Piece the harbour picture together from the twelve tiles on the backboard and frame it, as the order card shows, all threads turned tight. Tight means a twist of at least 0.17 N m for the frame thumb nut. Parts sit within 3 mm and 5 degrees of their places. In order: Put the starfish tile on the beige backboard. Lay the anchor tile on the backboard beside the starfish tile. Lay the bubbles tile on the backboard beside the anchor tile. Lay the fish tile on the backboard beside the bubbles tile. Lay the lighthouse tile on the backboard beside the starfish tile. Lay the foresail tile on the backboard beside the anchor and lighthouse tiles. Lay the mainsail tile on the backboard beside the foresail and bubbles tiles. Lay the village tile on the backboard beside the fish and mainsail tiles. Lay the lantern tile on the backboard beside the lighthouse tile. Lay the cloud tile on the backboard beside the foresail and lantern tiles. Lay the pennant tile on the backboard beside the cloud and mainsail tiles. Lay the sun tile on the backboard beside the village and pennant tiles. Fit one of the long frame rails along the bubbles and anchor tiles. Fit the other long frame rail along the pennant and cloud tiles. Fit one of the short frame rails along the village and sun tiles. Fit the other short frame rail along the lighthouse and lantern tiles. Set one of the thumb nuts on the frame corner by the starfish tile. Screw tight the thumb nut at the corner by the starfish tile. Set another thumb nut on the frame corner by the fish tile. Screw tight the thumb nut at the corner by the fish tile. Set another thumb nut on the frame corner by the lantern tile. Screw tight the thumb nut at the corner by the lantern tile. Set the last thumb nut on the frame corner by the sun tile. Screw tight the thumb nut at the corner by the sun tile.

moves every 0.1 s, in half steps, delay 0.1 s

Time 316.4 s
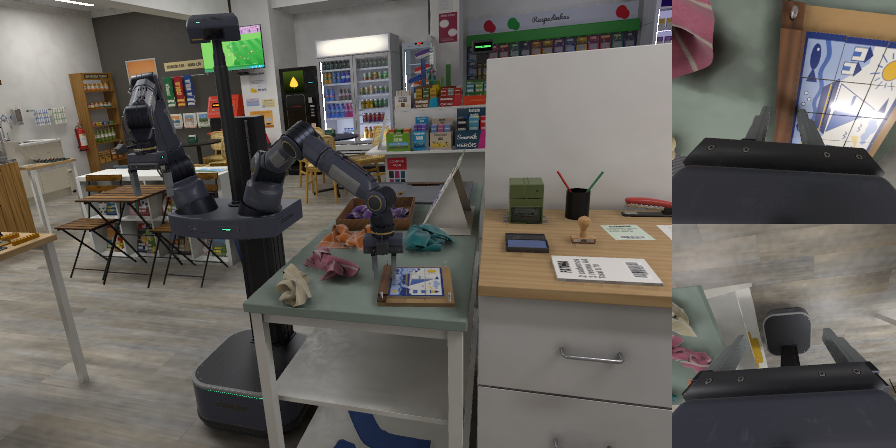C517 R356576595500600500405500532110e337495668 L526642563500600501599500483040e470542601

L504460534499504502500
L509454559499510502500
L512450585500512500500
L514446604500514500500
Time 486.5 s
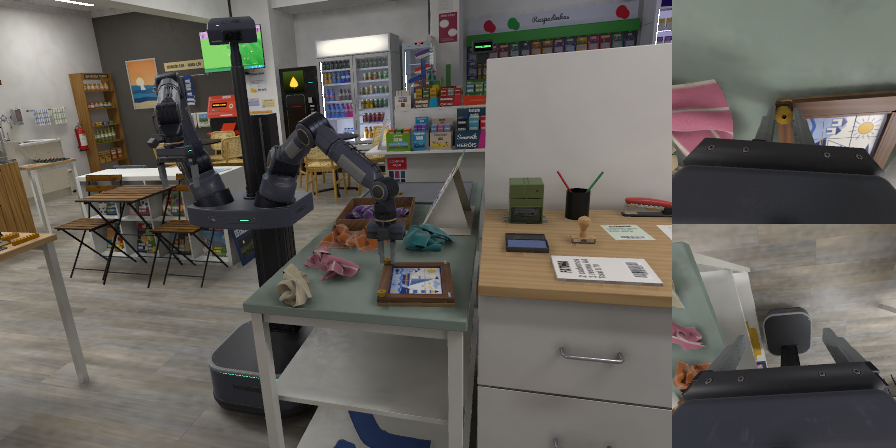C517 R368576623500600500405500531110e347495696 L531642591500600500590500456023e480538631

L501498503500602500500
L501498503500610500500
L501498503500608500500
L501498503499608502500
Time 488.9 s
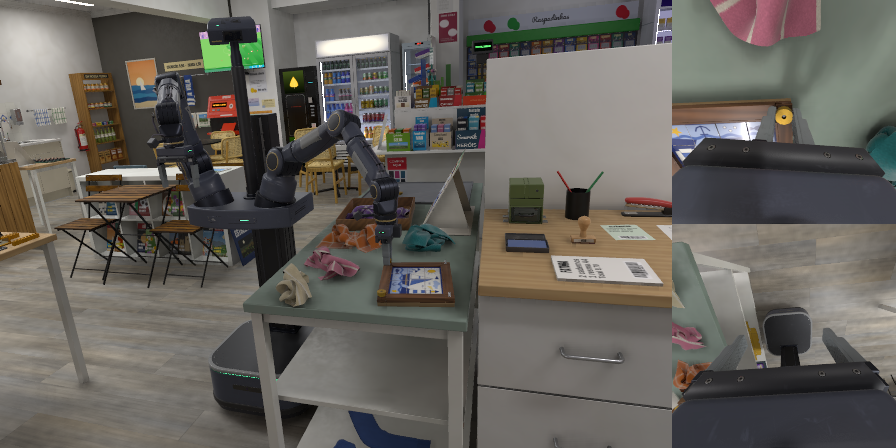C517 R368576623500600500405500531110e347495696 L531642591500600501538500592022e504538650

L499496502498550499500
L499496502499522502500
hold
hold
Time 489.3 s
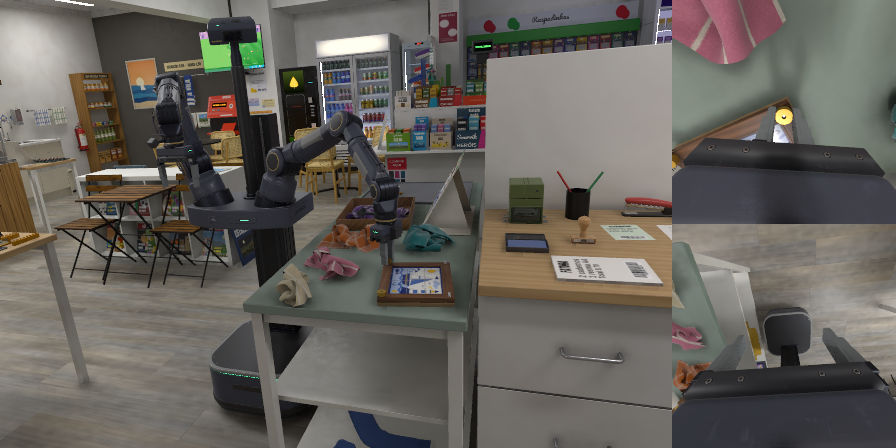C517 R368576623500600500405500531110e347495696 L531642591500600500564500577022e505539652

hold
hold
hold
L499494502
hold
hold
L499494502498500499512
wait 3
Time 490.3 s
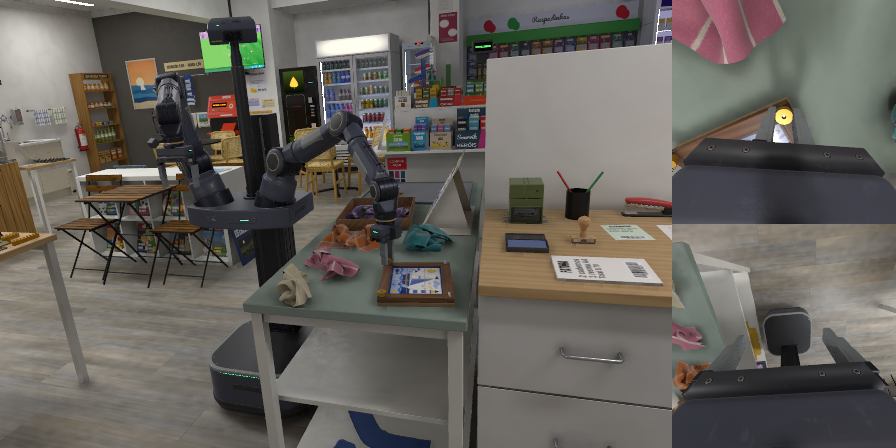C517 R368576623500600500405500531110e347495696 L531642591500600500564500577022e505539652

hold
hold
L498500503502488501500
L498500503500468500500
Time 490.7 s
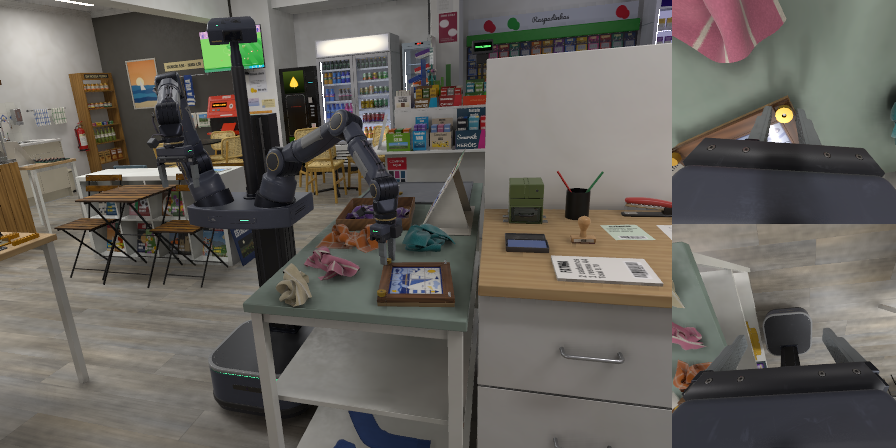C517 R368576623500600500405500531110e347495695 L531641591500600500564500577034e505539652

L499498502500442500500
L499496502500416500500
L498498503500398500500
L498498503500394500500
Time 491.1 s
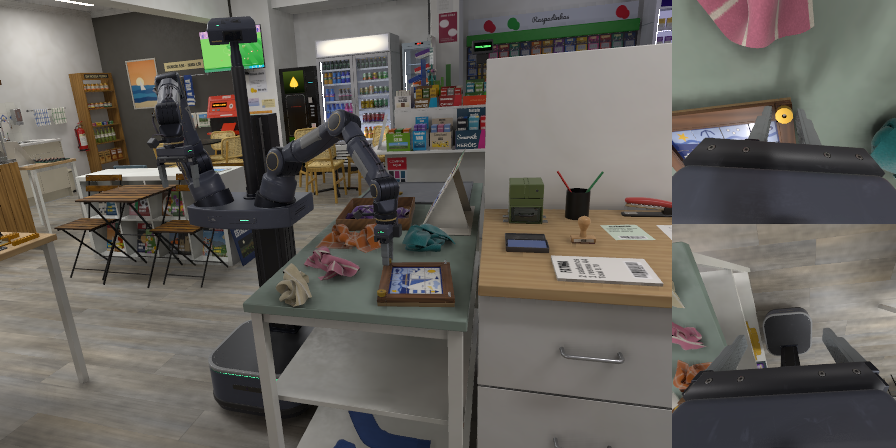C517 R368576623500600500405500531110e347495695 L531641591500600500528500596034e504538650

L499498502500392500500
L499498502500392500500
L499498502500392500500
L498496503500392500500
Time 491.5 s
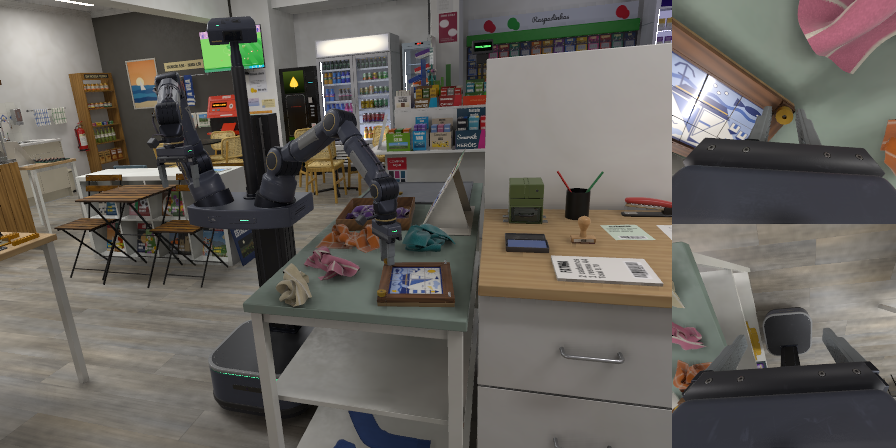C517 R368576623500600500405500531110e347495695 L531642591500600500453500588034e500536647

L499496502500392500500
L499498502500392500500
L501498503500394500500
L499498502500394500500
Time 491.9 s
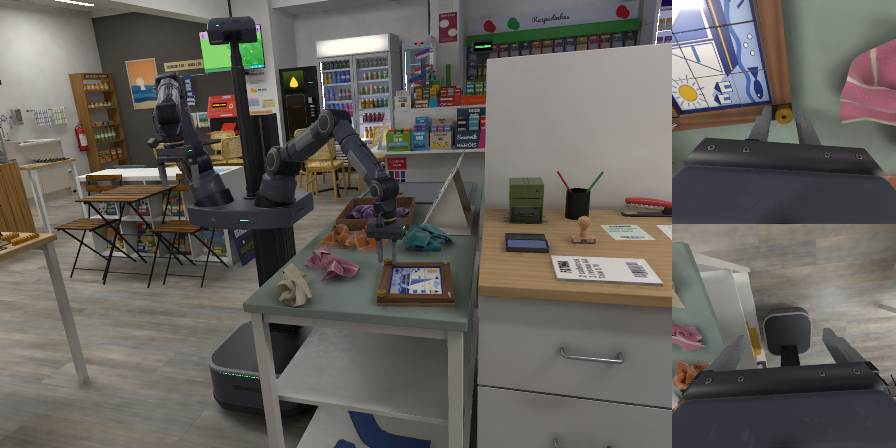C517 R368576623500600500405500531110e347495695 L531641591500600500404500528034e496535644

L498498503502392501500e486502488
L498498503502394501500
L501498503500392500500
L499498502500392500500
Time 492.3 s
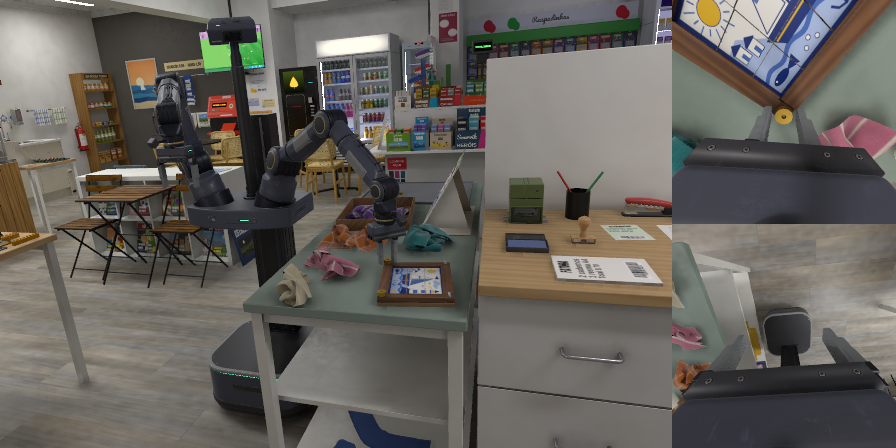C517 R368576623500600500405500531110e347495696 L531642591500600500417500444034e491535640

L499498502500394500500
L499496502500394500500
L499496502500392500500
L498498503500394500500
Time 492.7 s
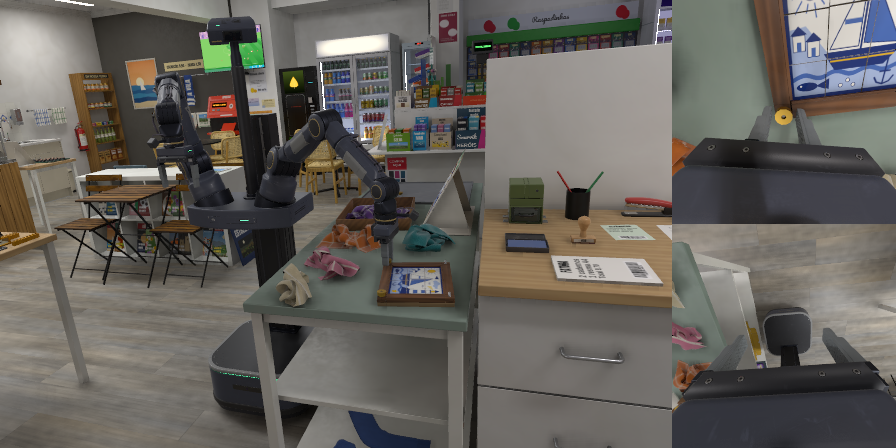C517 R368576623500600500405500531110e347495696 L531641591500600500480500402034e487536637

L499498502500392500500
L499498502500394500500
L499498502500392500500
L498498503500390500500
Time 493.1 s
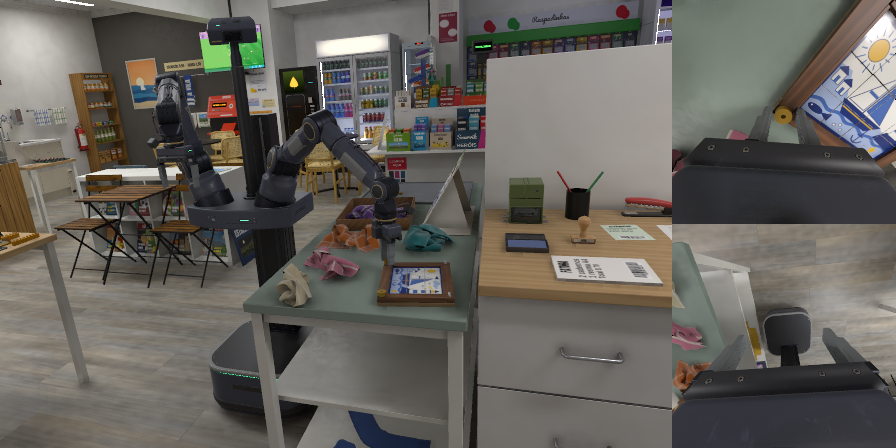C517 R368576623500600500405500531110e347495696 L531642591500600500556500417034e483537633

L498498503500394500500
L499498502500392500500
L501496503500404500500
L499496502500424500500
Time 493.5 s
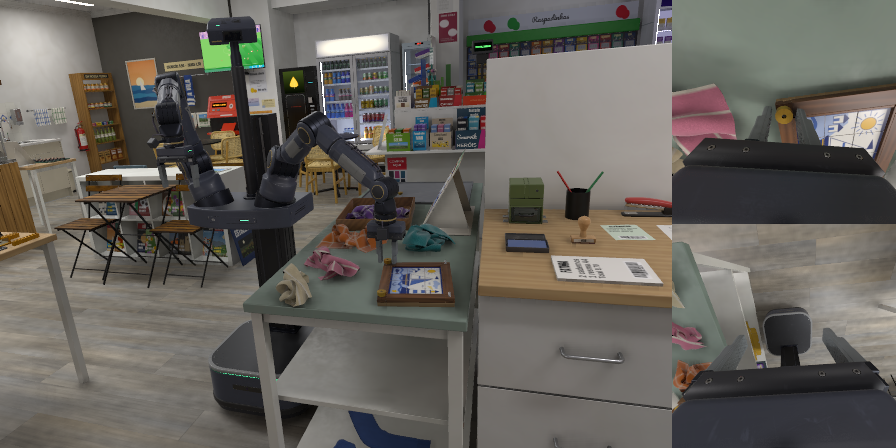C517 R368576623500600500405500531110e347495696 L531642591500600500596500471034e480538631

L498498503500454500500
L499498502500478500500
L499498502
hold
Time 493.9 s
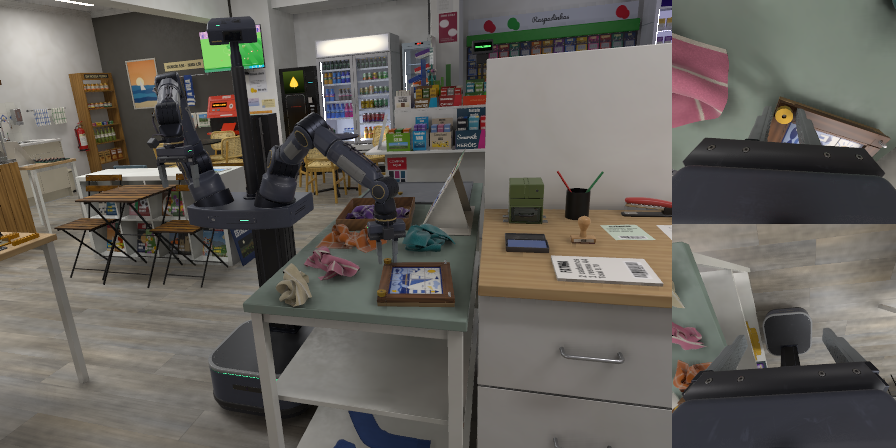C517 R368576623500600500405500531110e347495696 L531641591500600500600501510034e478539629

hold
hold
L499496502500502500482
hold
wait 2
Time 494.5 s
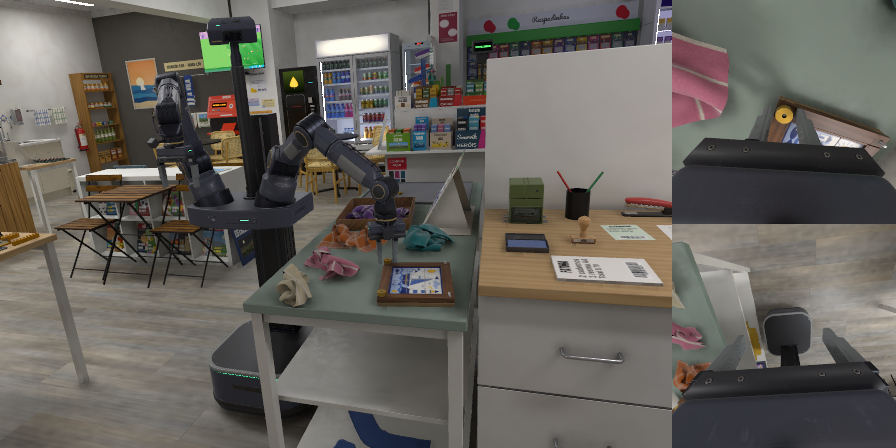C517 R368576623500600500405500531110e347495696 L531641591499600500600501509023e478539629

hold
hold
L499498502500502500500
L499498502500520500500
L499498502500546500500
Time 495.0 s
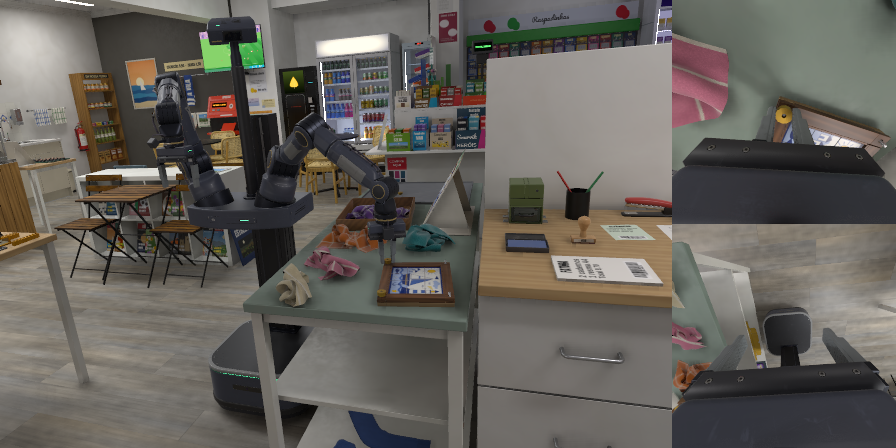C517 R368576623500600500405500531110e347495696 L531641591500600500600500506022e478539629

L498498503500574500500
L501498503498596499500
L501498503498604499500
L501498503498608499500
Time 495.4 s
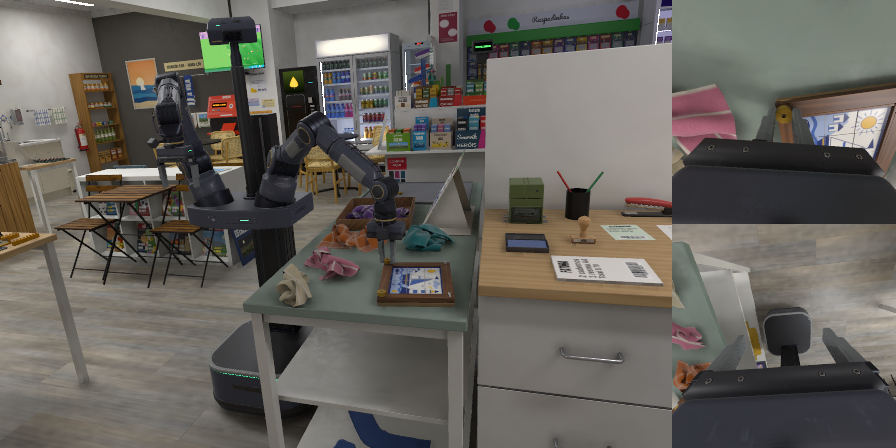C517 R368576623500600500405500531110e347495696 L531641591500600500587500451022e480538631

L501498503500608500500
L501498503500608500500
L501498503498606499500
L501498503498606499500
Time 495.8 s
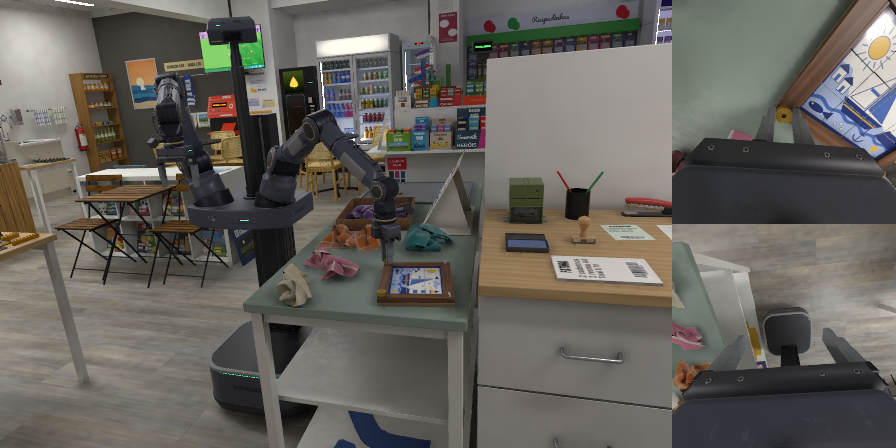C517 R368576623500600500405500531110e347495696 L531641591500600500518500402022e485536635

L502498501500608500500
L502498501499608502500
L500498500497606501500
L500498500498606499500
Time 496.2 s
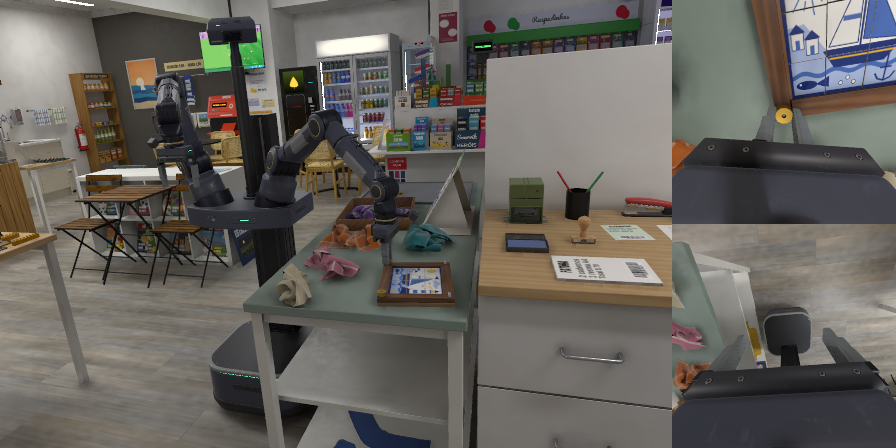C517 R368576623500600500405500531110e347495695 L531642591500600500443500418022e490535639

L500498500498606499500
L500498500497608501500
L500498500497608501500
L500498500498606499500
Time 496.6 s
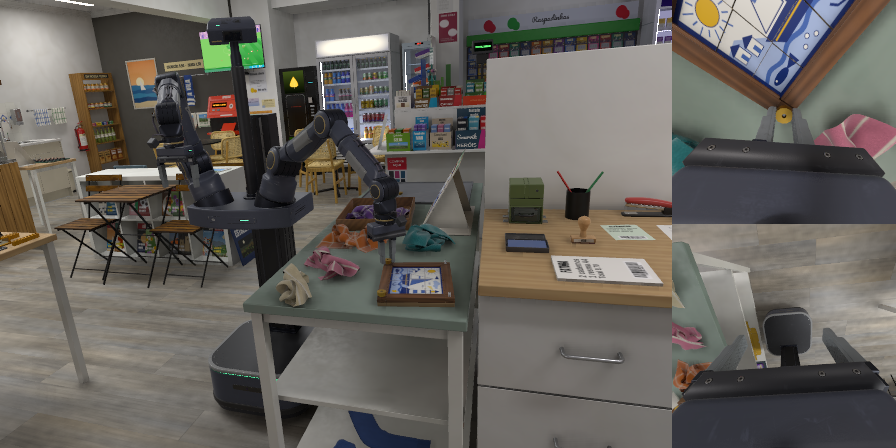C517 R368576623500600500405500531110e347495695 L531642592500600500404500472022e493535641

L500498500500608500500
L498498499499608502500
L498498499497608501500
L497498501497606501500
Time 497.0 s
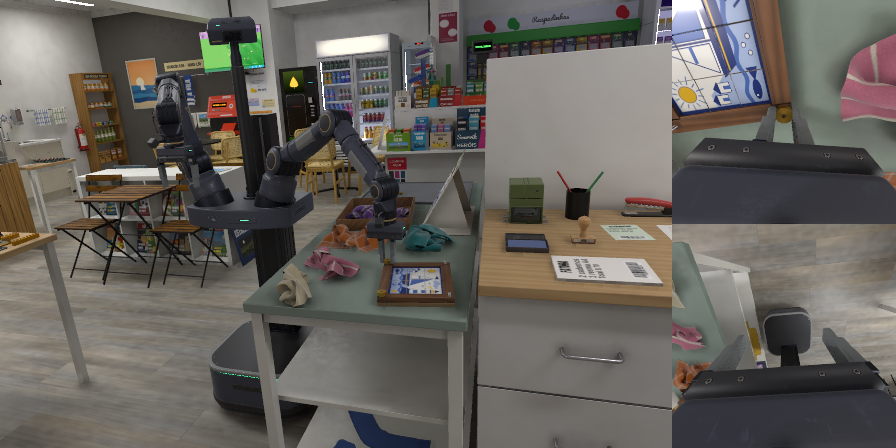C517 R368576623500600500405500531110e347495695 L531642592500600500413500549022e497536645

L497498501500606500500
L497498501500608500500
L497496501499606502500
L497496501499606502500
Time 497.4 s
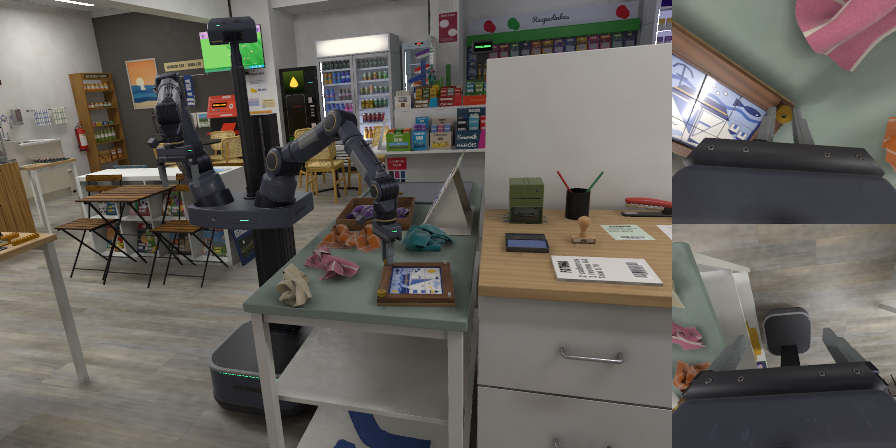C517 R368576623500600500405500531110e347495695 L531642591500600500482500598022e502537649

L497496501499608502500
L497496501499604502500
L496496502499586502500
L498496503499564502500
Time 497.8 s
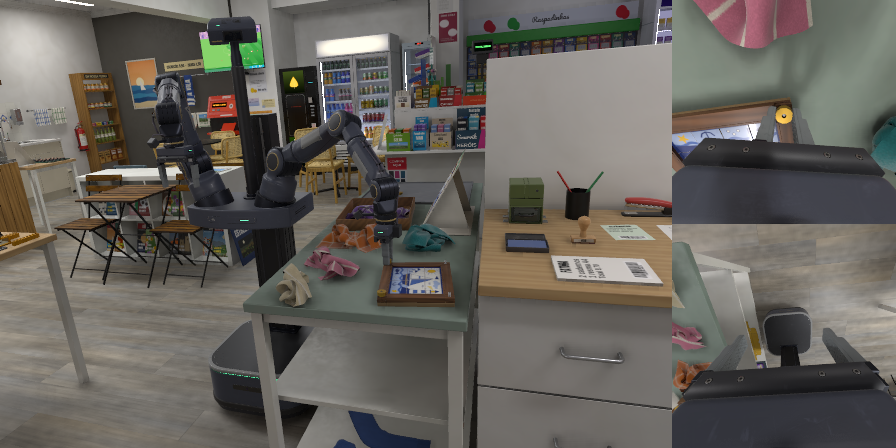C517 R368576623500600500405500531110e347495696 L531642591500600500552500585022e505539651

L498496503499534502500
hold
hold
L498496503500500500512
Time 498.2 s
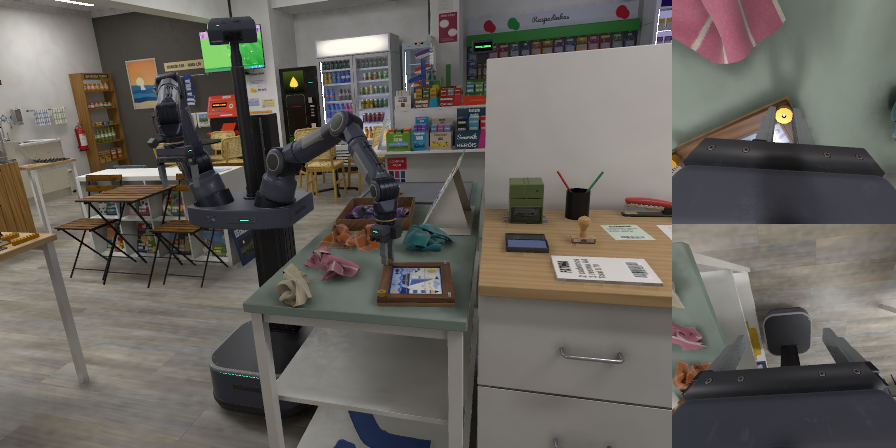C517 R368576623500600500405500531110e347495696 L531642591500600500564500576022e506539652

hold
hold
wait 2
L499498502
L499498502499496502500
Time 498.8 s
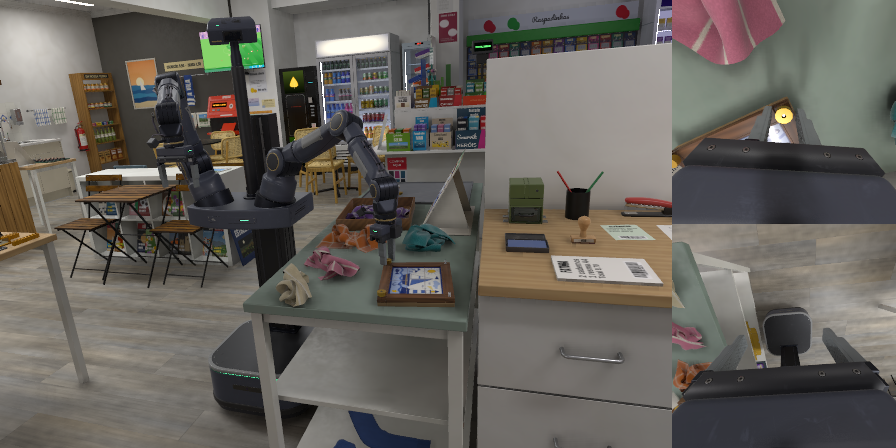C517 R368576623500600500405500531110e347495696 L531641591500600501564500577034e506539652

L499498502498478499500
L499498502498454499500
L497498501500426500500
L499498504502404501500
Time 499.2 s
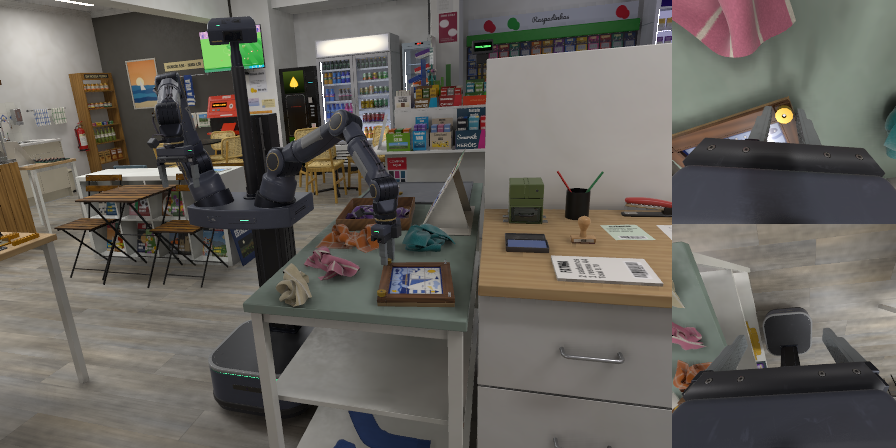C517 R368576623500600500405500531110e347495695 L531641591500600500545500589034e504538651

L501498503500394500500
L499498502500394500500
L499498502500392500500
L499496502500392500500
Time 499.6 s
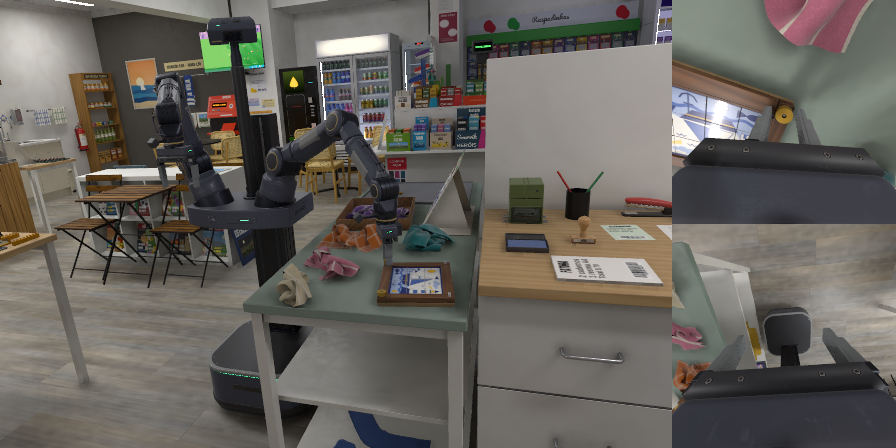C517 R368576623500600500405500531110e347495695 L531642591499600500471500596034e501537648

L499496502500392500500
L498498503500392500500
L499498504501394498500
L499498502500394500500
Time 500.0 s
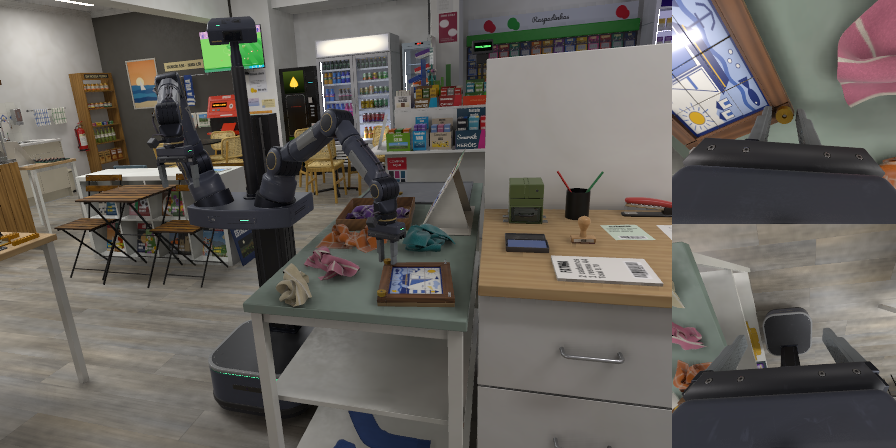C517 R368576623500600500405500531110e347495696 L531642591500600500417500555034e498536645

L499498502500394500500
L499498502500394500500
L499496502500392500500
L498498503500392500500
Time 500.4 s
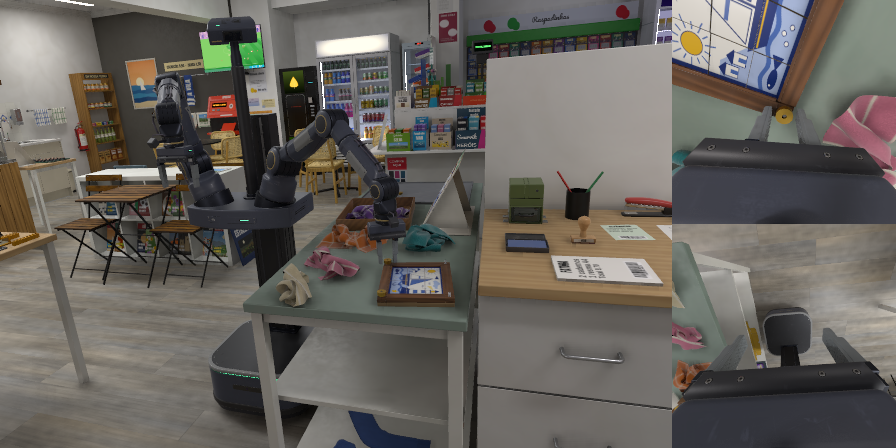C517 R368576623500600500405500531110e347495696 L531642591500600500402500480034e493535642

L498498503500394500500
L499498502500394500500
L499498502500392500500
L499498502500392500500
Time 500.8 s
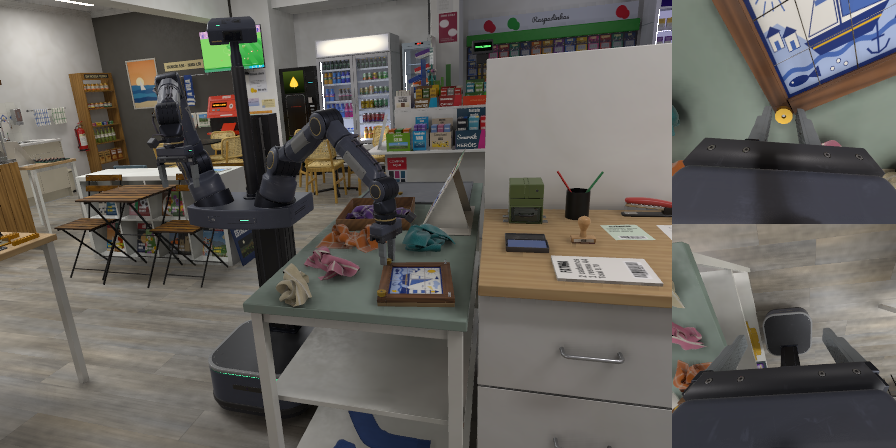C517 R368576623500600500405500531110e347495696 L531642591500600500453500412034e488535637

L499496502500392500500
L499496502500394500500
L498498503500390500500
L498498503500392500500
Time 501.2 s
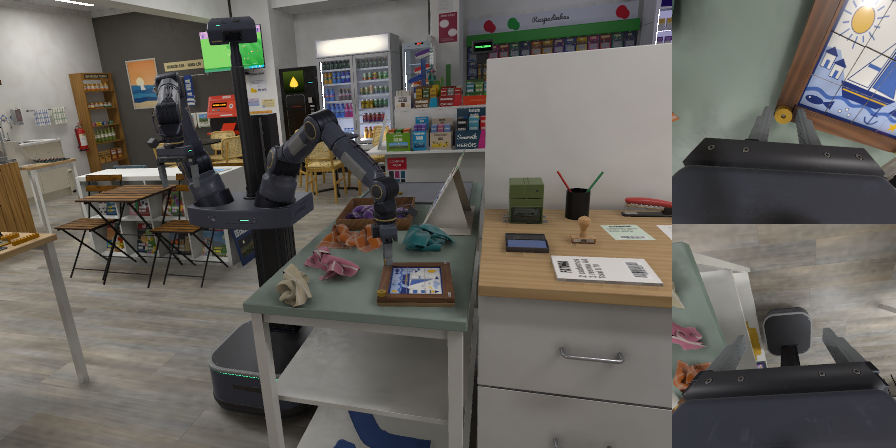C517 R368576623500600500405500531110e347495696 L531641591500600500519500402034e485536635

L499498502500392500500
L501498503500394500500
L499498502500392500500
L499498502500396500500
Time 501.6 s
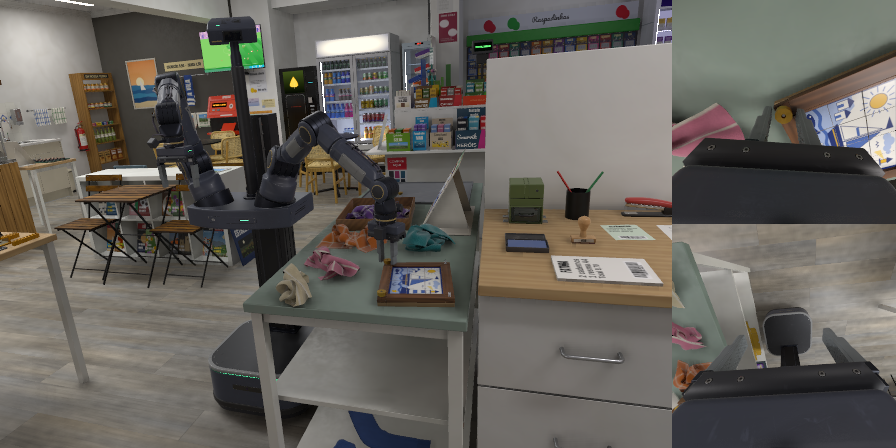C517 R368576623500600500405500531110e347495696 L531642591500600500583501445034e481538632

L499498502500414500500
L499498502500440500500
L499496502498466499500
hold
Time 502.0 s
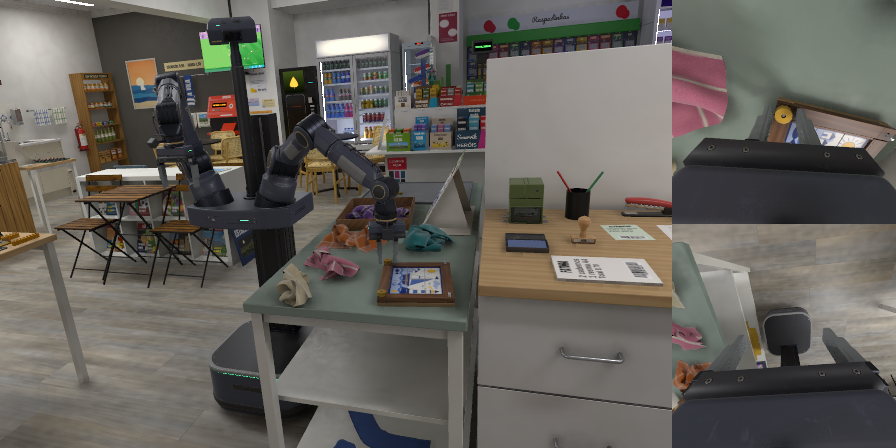C517 R368576623500600500405500531110e347495696 L531642591499600500600501507034e477539629

hold
L499498504500500500500
L499498504500500500482
hold
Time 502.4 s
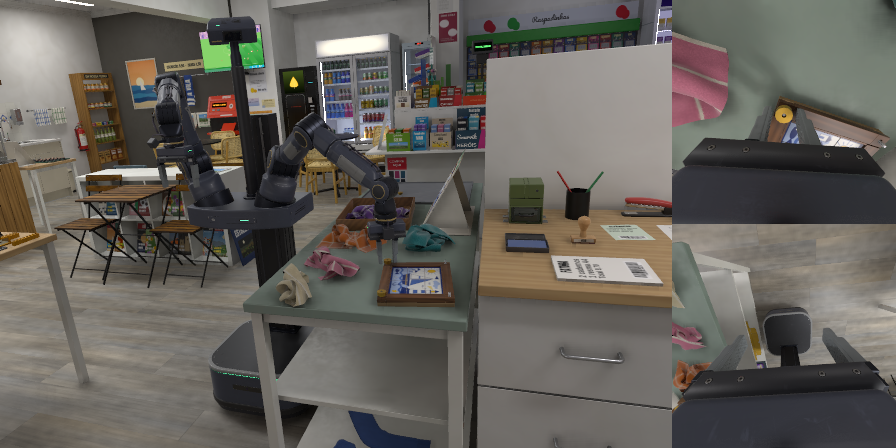C517 R368576623500600500405500531110e347495696 L531641591500600500600500509034e477539629

L499498502
hold
hold
hold
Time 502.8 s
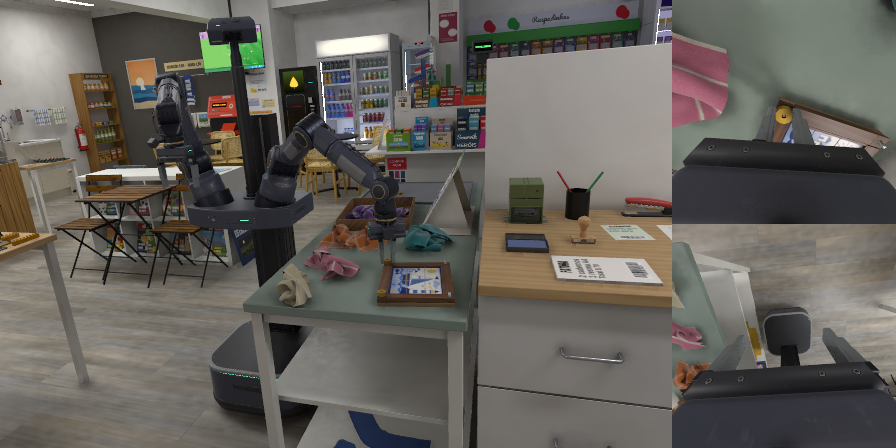C517 R368576623500600500405500531110e347495696 L531641591500600500600500509022e477539629

L499498502500504500500
L499498502500522500500
L499498502500546500500
L499498502500572500500
L499498502500596500500
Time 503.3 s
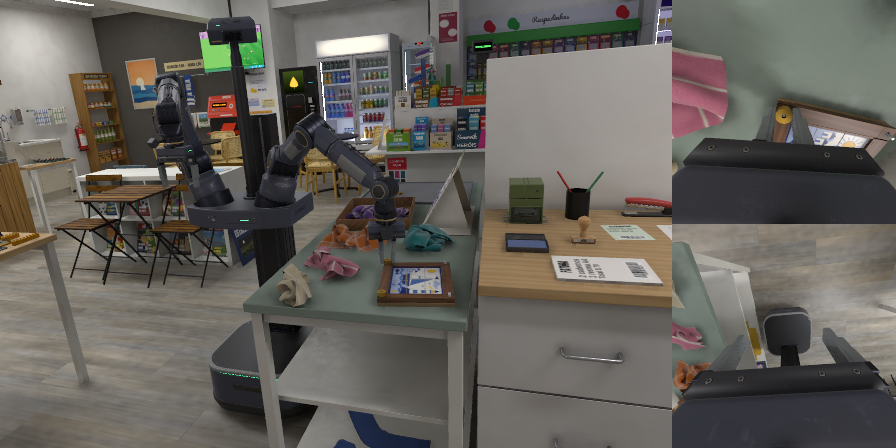C517 R368576623500600500405500531110e347495696 L531641591500600500599500486022e479538630

L499498502500604500500
L499498502498610499500
L499498502498606499500
L499498502498606499500
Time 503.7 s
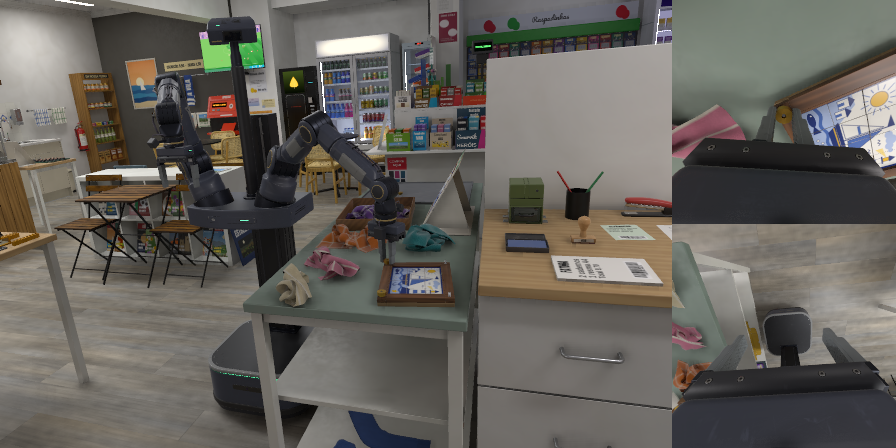C517 R368576623500600500405500531110e347495695 L531642591500600500562500422022e483537633

L499498502500608500500
L499498502500608500500
L499498502499608502500
L499498502499606502500
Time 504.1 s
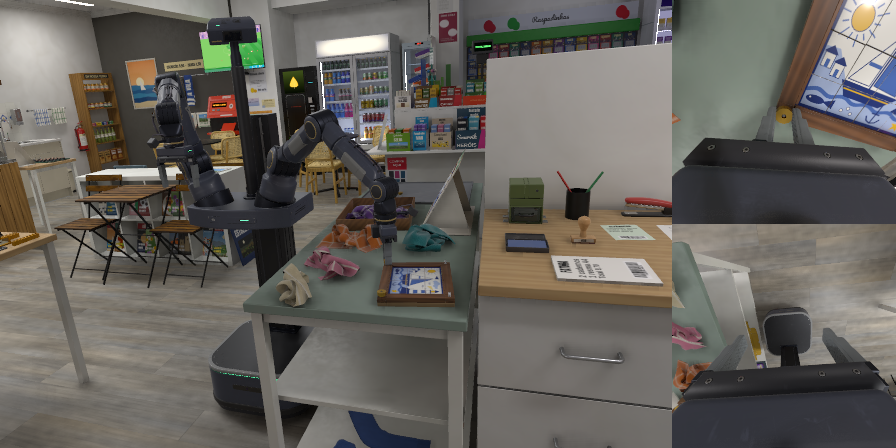C517 R368576623500600500405500531110e347495695 L531642591500600500489500401022e487536637

L499498502500610500500
L499498502498606499500
L499498502497606501500
L499498502499608502500
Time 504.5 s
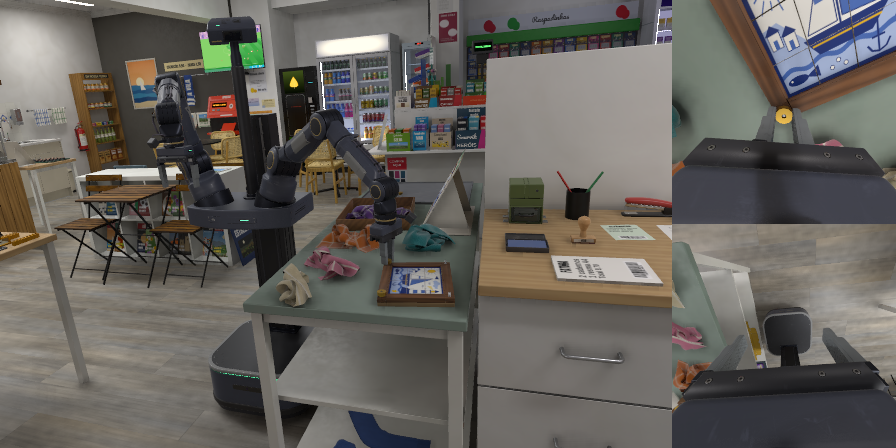C517 R368576623500600500405500531110e347495695 L531642591500600500422500438022e492535640

L499496502500608500500
L499496502500608500500
L499496502499608502500
L499496502499608502500
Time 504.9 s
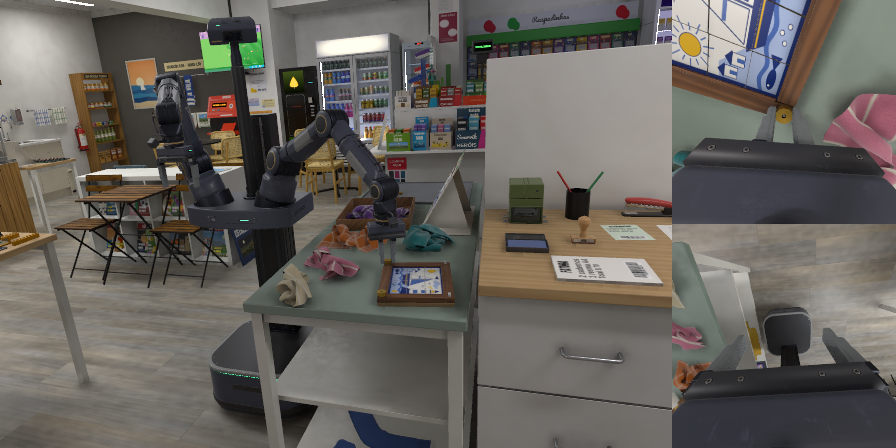C517 R368576623500600500405500531110e347495695 L531642591500600500401500511022e496536643

L499496502499608502500
L499496502500608500500
L499496502500608500500
L499496502499606502500
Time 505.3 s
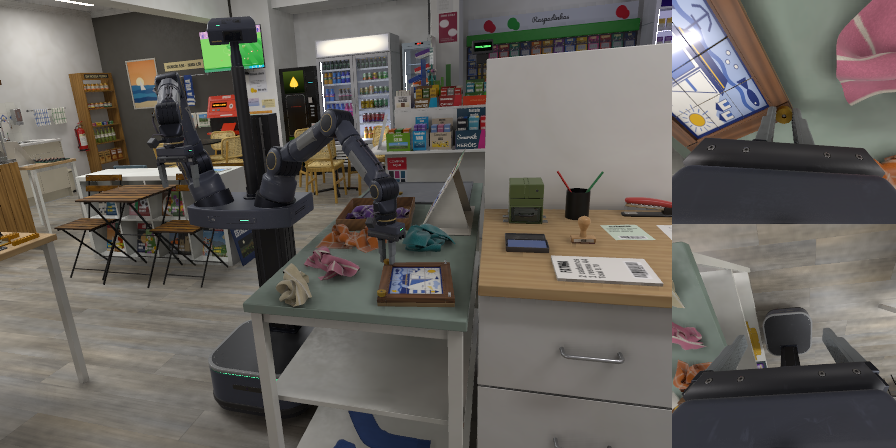C517 R368576623500600500405500531110e347495696 L531642591500600500438500579022e500537647

L499496502499606502500
L499496502497608501500
L499496502498608499500
L499496502498606499500
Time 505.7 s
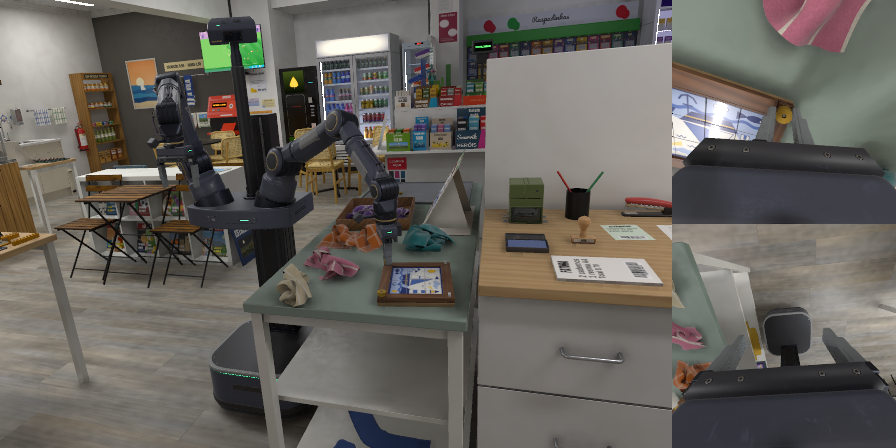C517 R368576623500600500405500531110e347495696 L531642591500600500512500599022e503538650

L499496502499584502500
L499496502500562500500
L499496502500534500500
hold
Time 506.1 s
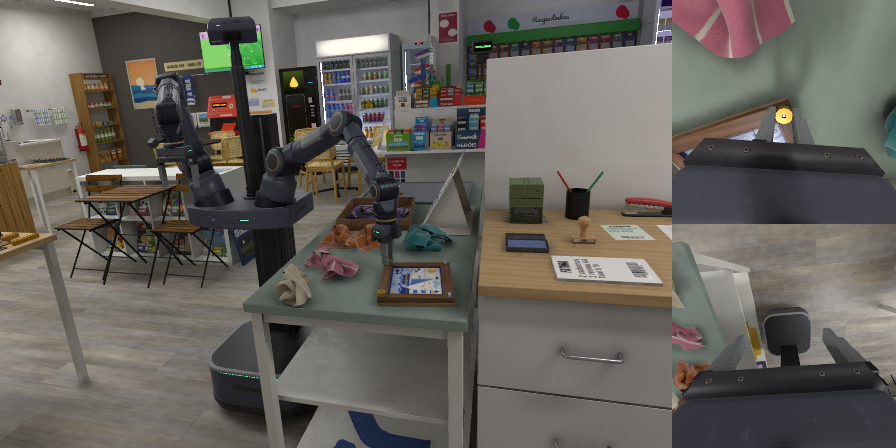C517 R368576623500600500405500531110e347495696 L531642591500600500562500578022e505539651

hold
L499496502498500499512
hold
hold
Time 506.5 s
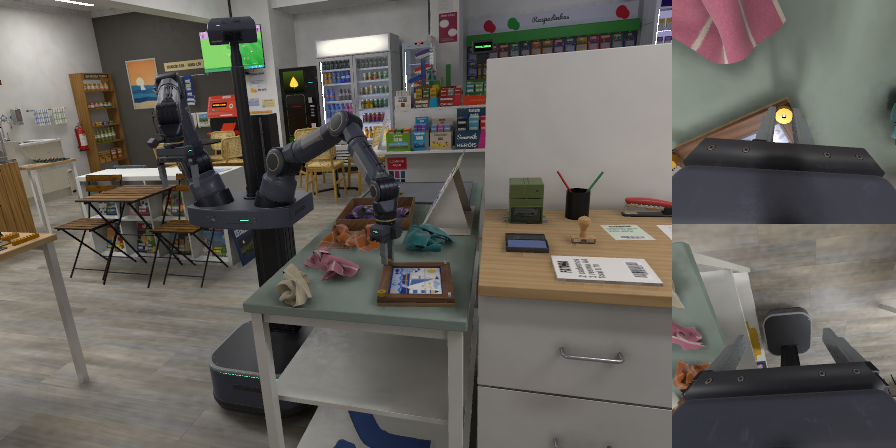C517 R368576623500600500405500531110e347495695 L531642591500600500564500577022e505539652

hold
hold
hold
L498498503500496500500
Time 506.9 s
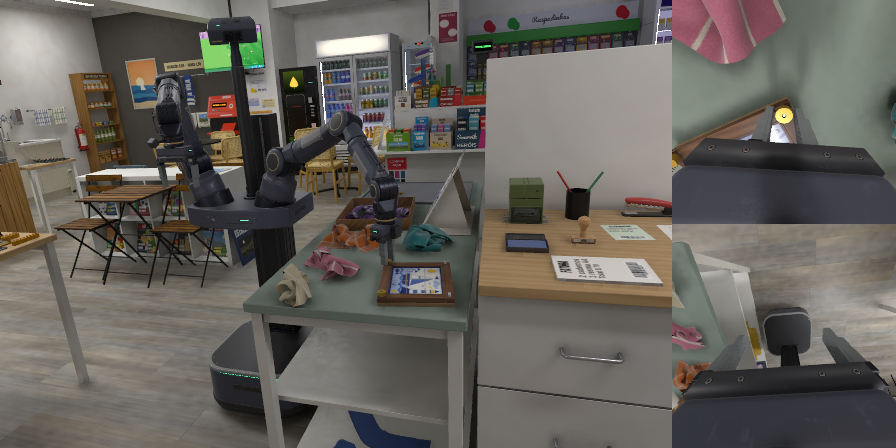C517 R368576623500600500405500531110e347495695 L531641591500600500564500577034e505539652

L498498503500478500500
L498498503500456500500
L499498502500428500500
L499498502500404500500
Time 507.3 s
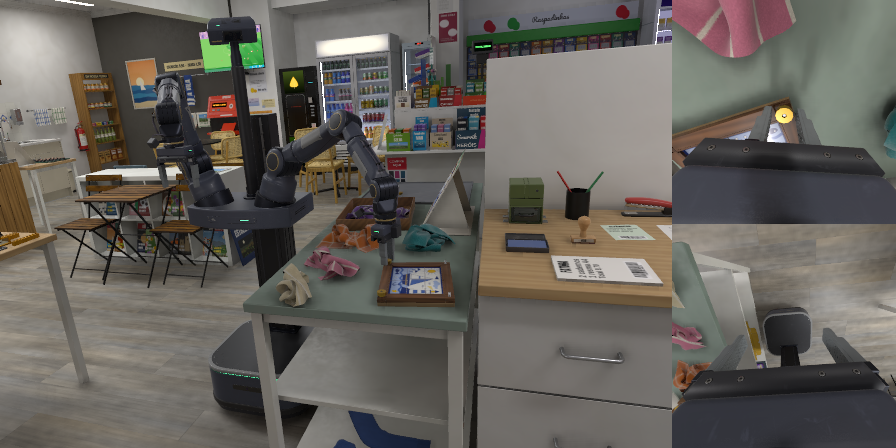C517 R368576623500600500405500531110e347495695 L531641591500600500551500586034e504538651

L499498502500396500500
L498498503500390500500
L499498502500394500500
L499498502500394500500
